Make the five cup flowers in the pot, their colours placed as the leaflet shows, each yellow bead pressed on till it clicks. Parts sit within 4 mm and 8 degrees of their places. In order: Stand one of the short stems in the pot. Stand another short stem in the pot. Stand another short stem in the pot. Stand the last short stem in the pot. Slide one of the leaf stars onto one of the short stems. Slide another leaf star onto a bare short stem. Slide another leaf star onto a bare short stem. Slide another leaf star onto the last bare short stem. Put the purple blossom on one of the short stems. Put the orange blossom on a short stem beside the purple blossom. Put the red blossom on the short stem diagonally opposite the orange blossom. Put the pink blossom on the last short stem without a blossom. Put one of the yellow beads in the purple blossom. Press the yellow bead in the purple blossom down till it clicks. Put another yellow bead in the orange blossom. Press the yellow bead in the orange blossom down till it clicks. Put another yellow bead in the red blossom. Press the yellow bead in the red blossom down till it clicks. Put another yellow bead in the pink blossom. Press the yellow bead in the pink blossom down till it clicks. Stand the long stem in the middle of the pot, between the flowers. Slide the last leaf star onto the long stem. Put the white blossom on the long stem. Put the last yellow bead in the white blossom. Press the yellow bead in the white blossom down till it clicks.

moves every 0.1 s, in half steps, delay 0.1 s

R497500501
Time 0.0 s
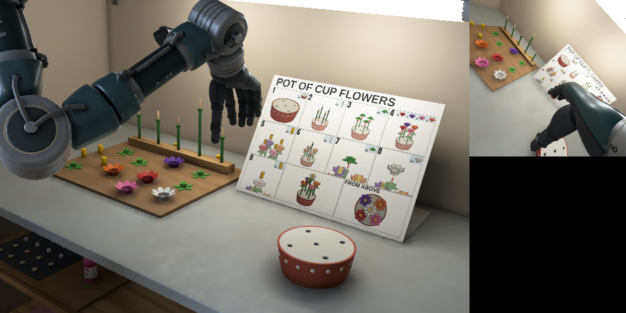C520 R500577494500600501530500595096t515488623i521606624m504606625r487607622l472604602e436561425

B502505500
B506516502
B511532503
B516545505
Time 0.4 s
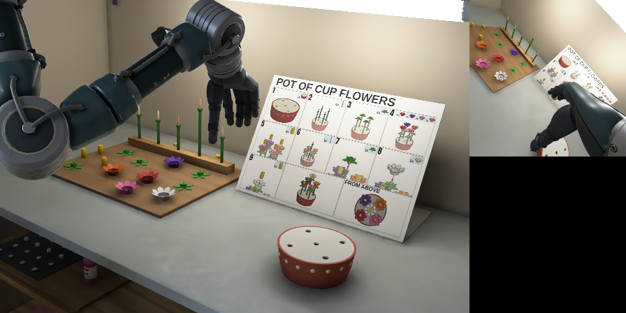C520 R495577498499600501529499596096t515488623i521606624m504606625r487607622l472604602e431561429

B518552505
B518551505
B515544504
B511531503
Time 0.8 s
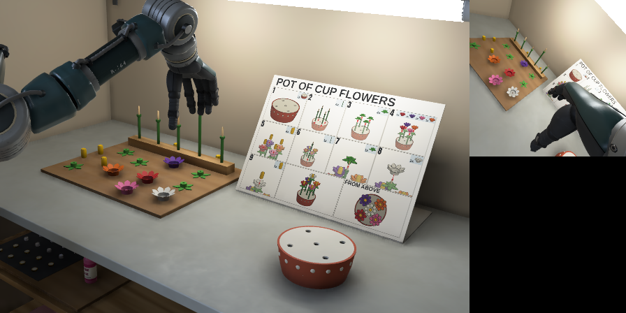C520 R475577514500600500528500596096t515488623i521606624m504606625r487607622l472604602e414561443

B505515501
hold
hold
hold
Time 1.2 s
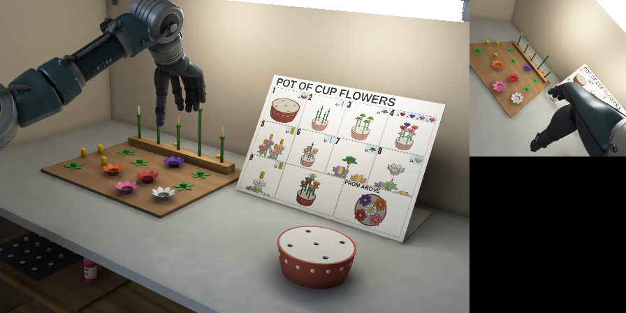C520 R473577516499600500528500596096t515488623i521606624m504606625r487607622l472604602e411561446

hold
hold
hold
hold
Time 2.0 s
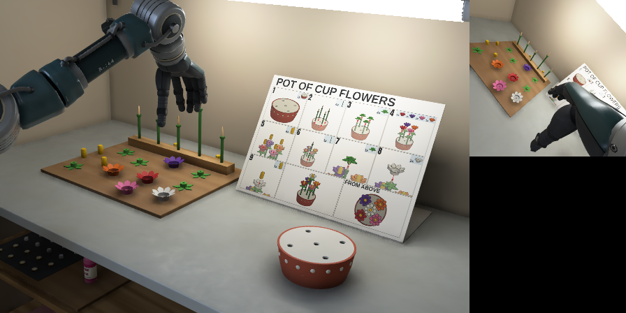C520 R473577516499600501528500596096t515488623i521606624m504606625r487607622l472604602e411561445

E482475
E462448
E449429
E451432
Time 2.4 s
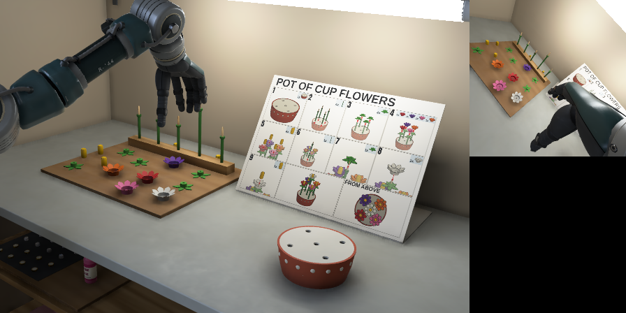C520 R473577516499600501528500596096t515488623i521606624m504606625r487607622l472604602e411561445

E467454
hold
hold
hold
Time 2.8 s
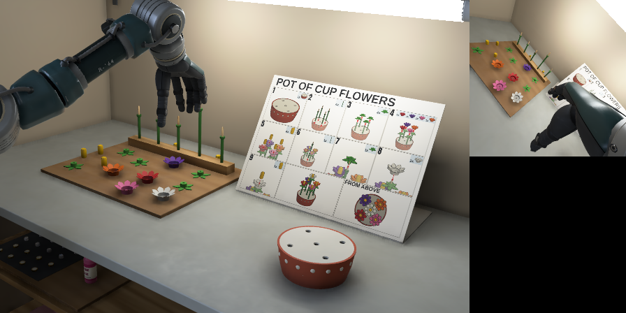C520 R473577516499600501528500596096t515488623i521606624m504606625r487607622l472604602e411561445

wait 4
Rr500497501
Ri501500500m501500500r500476499l501488505
Ri502500500m502500500r501442481l504457504
Rr502439455l507437481
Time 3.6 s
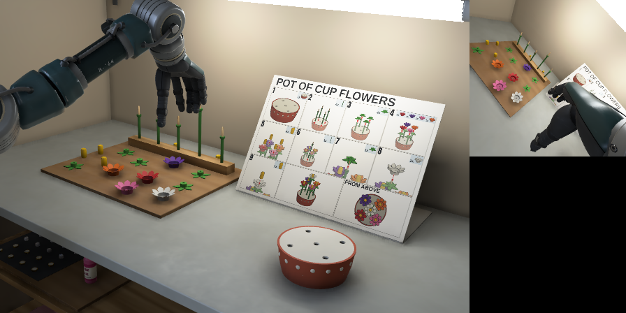C520 R473577516499600501528500596096t515488623i522605624m505606625r487579620l473589608e411561445

Ri502500500r503460449l506448456
Rl503476456
Rl500498474
Rl501501494
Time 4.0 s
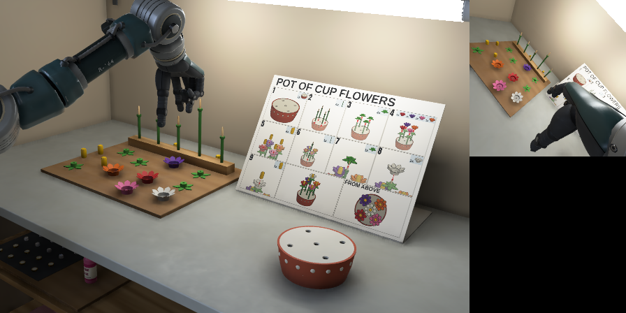C520 R473577516499600501528500596096t515488623i524605624m506606625r490540570l478538563e411561445

Rr500501496l501501497
R496498505
R493498514501500503500r500500498l500500498
R488498527503498503500r500500499l500500499
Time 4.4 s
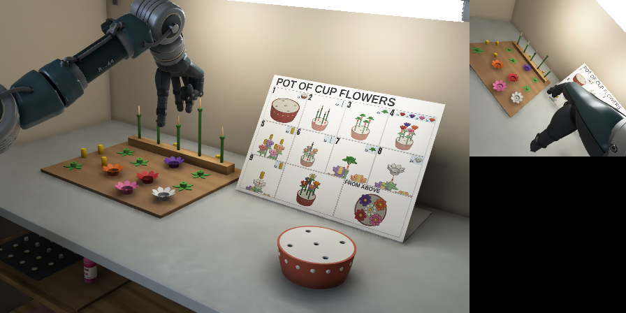C520 R472577517499600501528500596096t515488623i524605624m506606625r490540566l479539560e411561446

R485498541505498504500
R479496556504496506500
R473494567505496508500
R467492577507496509500
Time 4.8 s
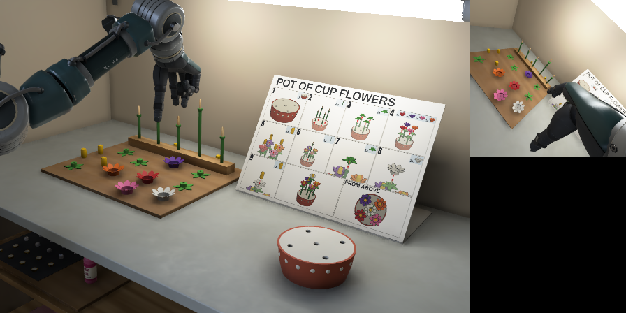C520 R468576528494600504526498597096t515488623i524605624m506606625r490540566l479539560e414563451

R462488586507494509500e526504539
R455484592507494511500e531500543
R449480598507494511500e533500550
R441476602508492512500e532500557
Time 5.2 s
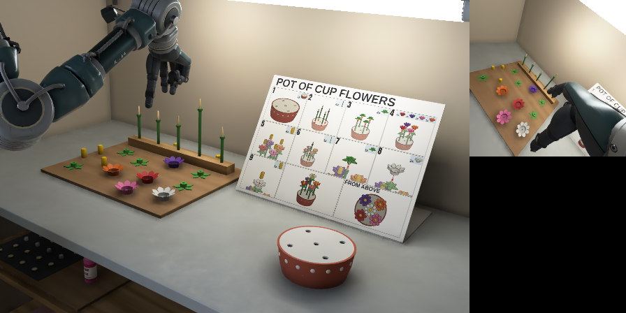C520 R461574545487599508522495597096t515488623i524605624m506606625r490540566l479539560e418563458

R434470604507492511500e533498561
R428466603504492512500e535492566
R424462602505492510500e537488567
R420462596503492510500e537484567
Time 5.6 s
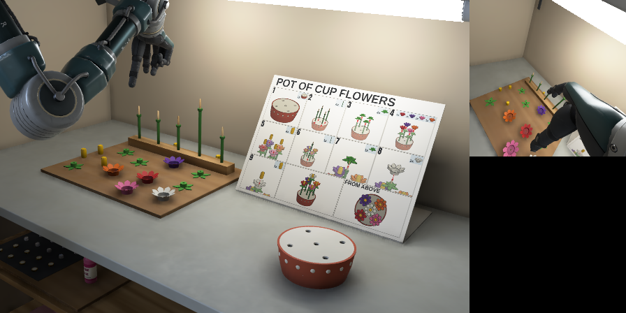C520 R447568567479597509517494598096t515488623i524605624m506606625r490540566l479539560e425563471

R416460588501492509500e537478567
R413460581500494506500e537472567
R413462572499496504500e538468565
R417466563495498502500e538462563
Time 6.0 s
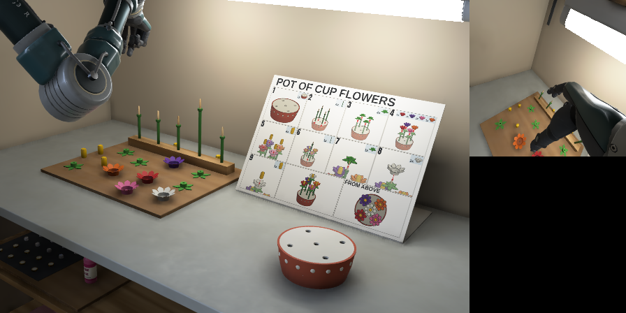C520 R428559587474596507512496599096t515488623i524605624m506606625r490540566l479539560e435556489

R420470554496500500500e537456561
R427476548494502498500e537452556
R435482538492504497500e536448552
R442486530492506497500e534444547
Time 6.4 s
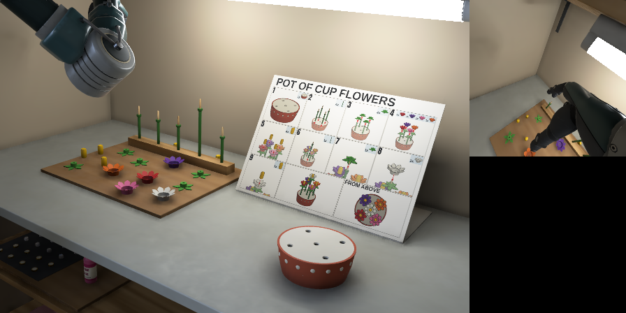C520 R413554597475597502513501599096t515488623i524605624m506606625r490540566l479539560e443547501

R453492523494508493500e533440542
R464498517493512491500e531440537
R476504513493514491500e529440532
R488508508493516491500e529438526
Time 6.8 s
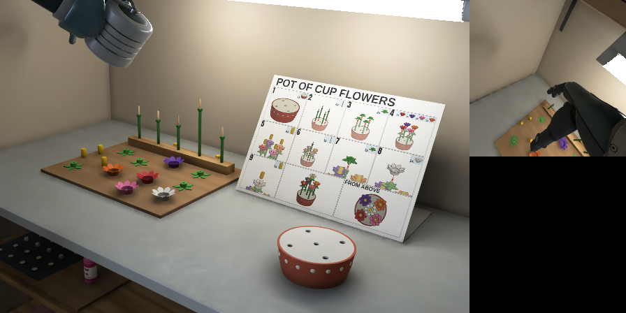C520 R406554601480598499521505598096t515488623i524605624m506606625r490540566l479539560e449534510

R499510504495518492500e527438519
R508510501495520490500e525440513
R516512497497520490500e522440510
R521512495497522490500e521442506
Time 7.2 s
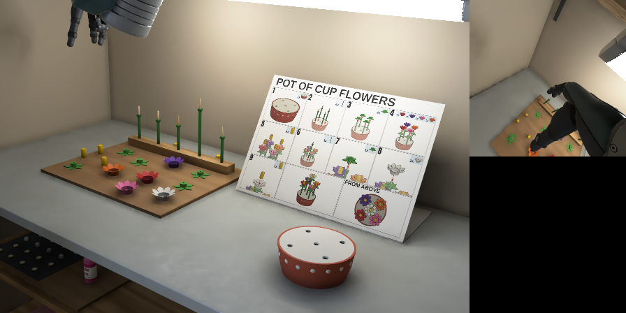C520 R408557602487599497534507594096t515488623i524605624m506606625r490540566l479539560e454522513

R528512493497522490500e518448502
R533512493499522491500e515452501
R535512492499522491500e514456497
R538510490501520492500e513458494
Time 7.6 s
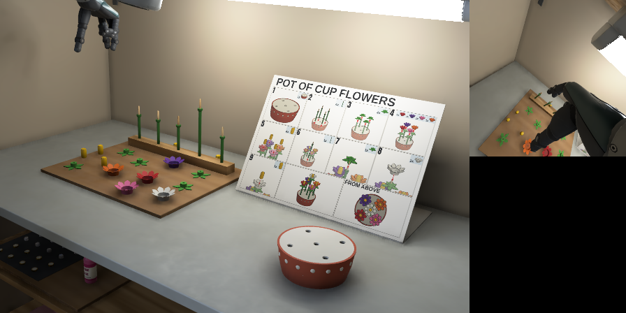C520 R415560601493600498550506587096t515488623i524605624m506606625r490540566l479539560e458511514

R536506488501520492500e511462493
R534506489500518494500e508470495
R531504490500516494500e510472491
R529504490502514494500e507474492
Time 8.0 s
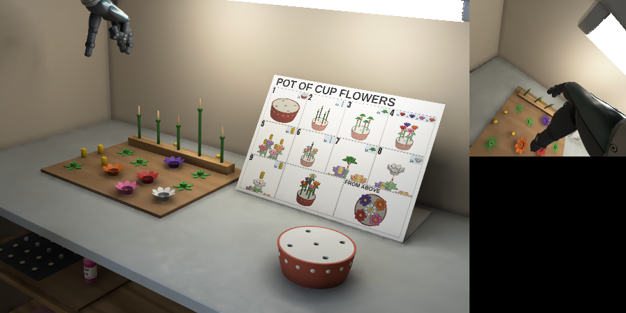C520 R423561599497600499561503579096t515488623i524605624m506606625r490540566l479539560e460505512

R523502489501512496500e505480493
R518502492501510496500e505486493
R513502494501508498500e504488495
R508502496501504498500
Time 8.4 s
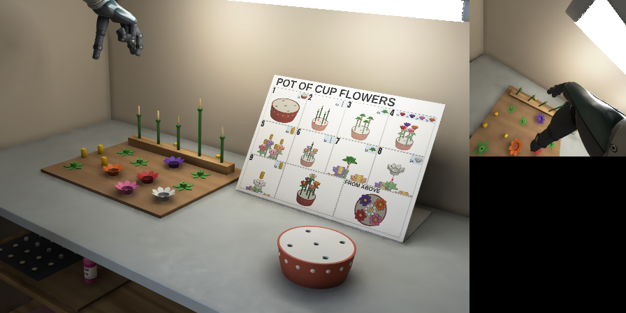C520 R428562597499600500567500575096t515488623i524605624m506606625r490540566l479539560e460501511

hold
R497498497
hold
hold
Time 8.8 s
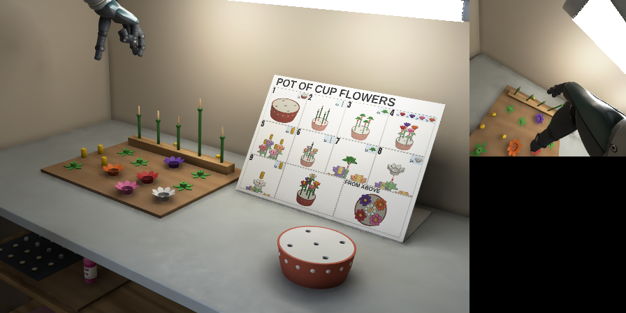C520 R429562597500600500567500574096t515488623i524605624m506606625r490540566l479539560e461501511

hold
hold
hold
R494498498
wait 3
R497502497
R497512497e501512498
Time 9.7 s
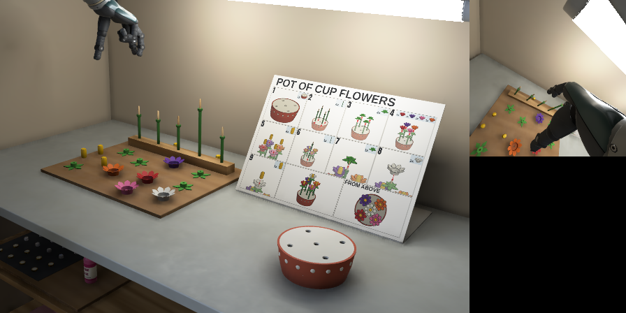C520 R429562597500600500567500574096t515488623i524605624m506606625r490540566l479539560e461501511

R496524499e501526498
R496536499e500538500
R498546499e500546500
R498556499e500552500
